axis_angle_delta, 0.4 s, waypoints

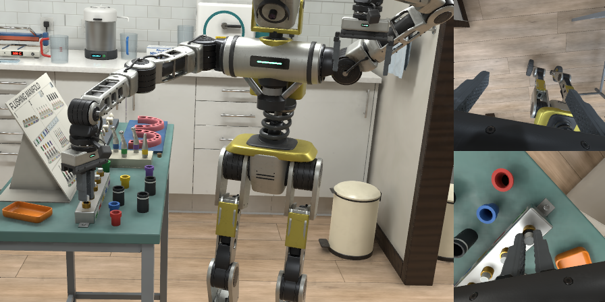R 616 -336 65, 0 0 -100, 96 -27 0, 13. L 337 272 389, 0 0 -100, 0 -100 0, 110. Base. Camera 1832 334 626, -92 -24 -30, -27 96 5

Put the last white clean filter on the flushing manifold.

right position: 0.1 0.0 -0.9; rotation: 0.06 0.04 -1.00 0.5; gripper: 0.0
left position: 0.0 0.0 0.0
base: 0.0 0.0 0.0
